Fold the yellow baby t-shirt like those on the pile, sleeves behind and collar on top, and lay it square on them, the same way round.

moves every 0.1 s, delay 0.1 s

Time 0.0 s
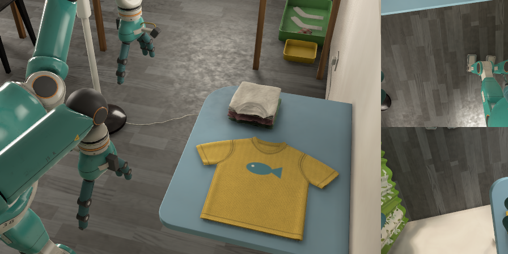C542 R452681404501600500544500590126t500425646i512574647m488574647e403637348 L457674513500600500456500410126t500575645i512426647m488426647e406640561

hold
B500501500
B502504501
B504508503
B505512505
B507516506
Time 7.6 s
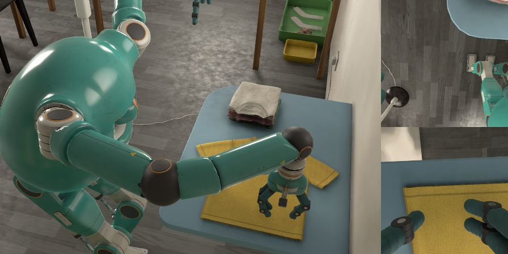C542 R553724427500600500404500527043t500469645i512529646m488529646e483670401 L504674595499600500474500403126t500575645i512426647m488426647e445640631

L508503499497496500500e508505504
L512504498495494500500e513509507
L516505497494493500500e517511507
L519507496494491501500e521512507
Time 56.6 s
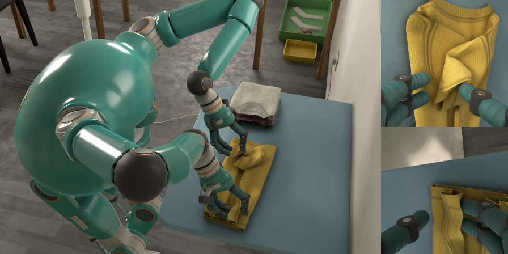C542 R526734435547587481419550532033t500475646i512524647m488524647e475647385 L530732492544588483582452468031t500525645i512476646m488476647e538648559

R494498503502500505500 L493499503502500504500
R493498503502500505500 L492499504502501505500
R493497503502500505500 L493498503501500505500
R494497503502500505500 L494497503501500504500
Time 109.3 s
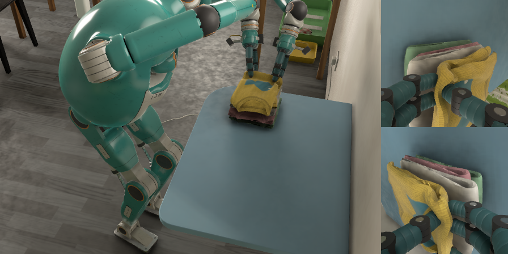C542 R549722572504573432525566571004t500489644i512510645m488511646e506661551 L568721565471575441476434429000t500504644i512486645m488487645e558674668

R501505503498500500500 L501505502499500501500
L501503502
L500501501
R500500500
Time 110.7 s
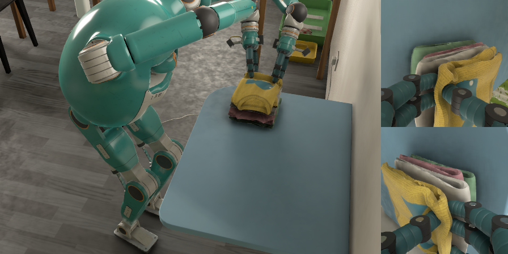C542 R549723573504573431524566571004t500489644i512510645m488510646e506664553 L569724566470574440476433429001t500504644i512486645m488487645e558675669

Rt500509496i500494498
hold
Rt500505498i500498499m500497498 Lt500487492i500510496m500510496
Rt500494500i500507500m500507500 L500500500t500505499i500499500m500499500
Rt500486501i500514501m500513501 Lt500519501i500490501m500490501
Rt500485502i500515502m500514501 Lt500522501i500488501m500488501
R500500501501500499500t500489501i500516502 L500499500501500499500t500519501i500489501m500489501
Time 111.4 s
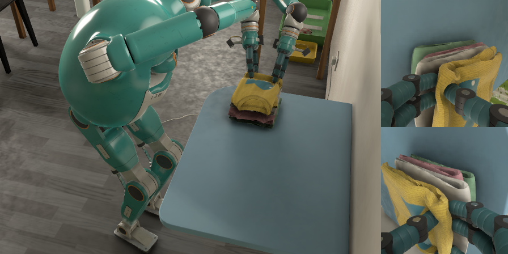C542 R549723573504573431524566571020t500480645i512515645m488519646e506664553 L569724566470574440476433429016t500515645i512482645m488482646e558675670

Rt500496500i500513502m500504500 Lt500508500i500492501m500495500
R500500500500500500500i500511501 Lt500501500i500496501m500499500
Ri500509501 L500500500t500500501
R501501501502500499500i500507501 L501500501502500500500t500497500i500503500m500503500
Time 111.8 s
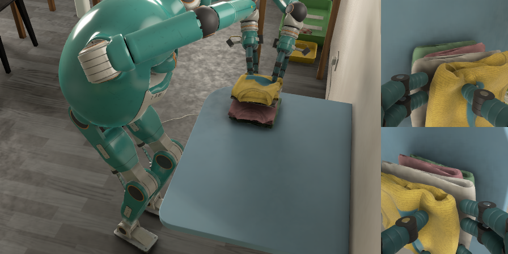C542 R549723574504573432524565572035t500474645i512526646m488525647e506664553 L569723566471575441476434429036t500527645i512473647m488475646e558675669

R501500503504500499500 L501499503504500499500t500494498i500506499m500505499
R502499505505500498500 L502499505505500498500t500493498i500507499m500505499
R503500507505500498500i500501501 L503499507505500498500t500496499
R503499508505500498500i500495500 L503499508505500498500t500504502i500497501m500496501
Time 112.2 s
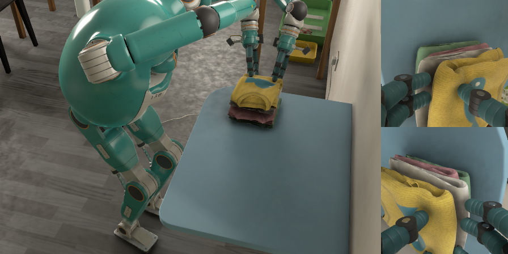C542 R550723575506577436525561575037t500474645i512531647m488525647e506662552 L569723568472579445474439425025t500521644i512479646m488479646e558674669

R503499509505500499500i500494500 L503499509505500498500
R503499508505500498500 L503499509505500498500
R503499508505500498500 L503499508505500498500t500502500
R503497507505500498500 L503497506506500498500
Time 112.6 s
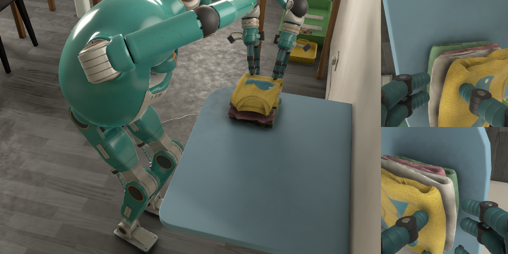C542 R551723579508581442527554580035t500474645i512526647m488525647e506662552 L571723572475583451473445421033t500525646i512476647m488475647e557672669

R503495506506501499500e499493498 L502495506506500498500
R502492505506501499500 L502493505506500498500
R502490505506500498500 L502491505506500498500
R501489504506500498500 L501488504506500498500e501492496
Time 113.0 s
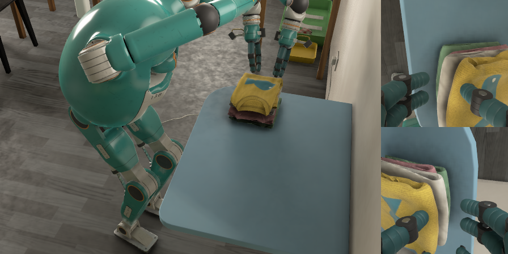C542 R552721582509585449529547584034t500474645i512526647m488525647e506659550 L572721575477588459472453416034t500526646i512476647m488475647e558671668

R501488502506500499500 L501487503506500498500
R501488501506500499500 L501487501506500498500
R500488500506500499500 L500488499506500498500
R500487499506501498500 L499487498506500498500
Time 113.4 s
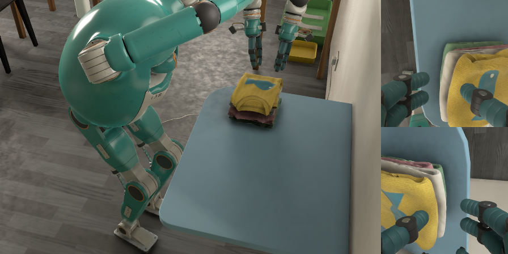C542 R553716583511590457529539588034t500474645i512526647m488525647e506655545 L572715576480592467470462412034t500526646i512475647m488475647e559668665

R500485498507501498500 L499486498506500498500
R499485498507500498500 L499485498506500498500
R499484497506500499500 L499484497506500498500
R499483497506500499500 L499483496506500498500
